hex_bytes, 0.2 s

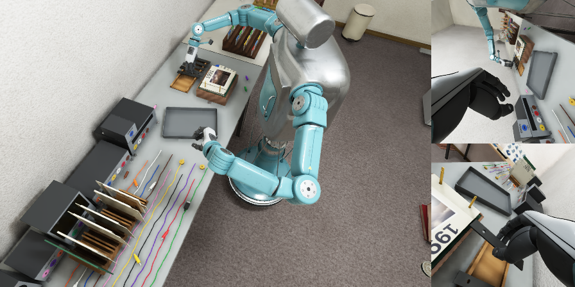R -86 995 1174, 0 100 0, -41 0 -91, 18, tips 16 31 124, 23 64 126, 6 63 125. L -34 809 547, -62 72 30, -21 21 -95, 15, tips 15 -32 124, 23 -62 126, 6 -62 126. Base. Camera 1110, 4 83 55, 100 -5 0

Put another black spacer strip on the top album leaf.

9FC8AB6F080C7F37E9F89800800800800800800800800800800800800800800800D71800800800800800800800800800800800800
